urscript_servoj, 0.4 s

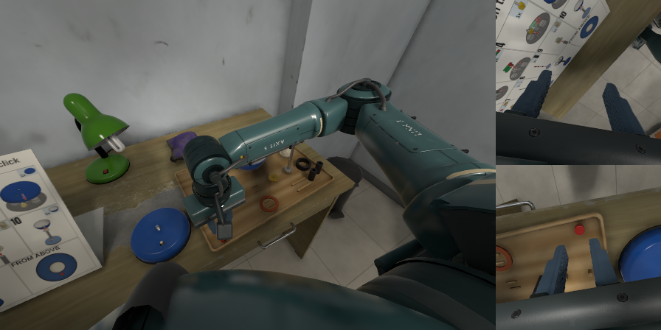R joints 86 27 -96 121 -98 86 85, 330 -52 91, 1 -1 -100, -18 98 -1, 28. L joints 111 73 -84 108 105 -112 -20, 381 361 301, 1 0 -100, -86 -52 -1, 64. Torso joints 322. Base. Head -22 45. Camera 105 -30 503, 66 -26 -71, -37 -93 0
servoj([1.4982, 0.4626, -1.6696, 2.1157, -1.7026, 1.5014, 1.4766]) # right
rq_move(191) # right
servoj([1.9437, 1.2713, -1.4725, 1.8931, 1.8277, -1.9526, -0.3487]) # left
rq_move(107) # left
set_torso([0.322])
set_base([0.000, 0.000, 0.0000])
set_head([-0.3798, 0.7839])

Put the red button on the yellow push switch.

servoj([1.4538, 0.4580, -1.7033, 2.0917, -1.7546, 1.4693, 1.4655]) # right
servoj([1.9439, 1.2705, -1.4728, 1.8952, 1.8265, -1.9524, -0.3462]) # left
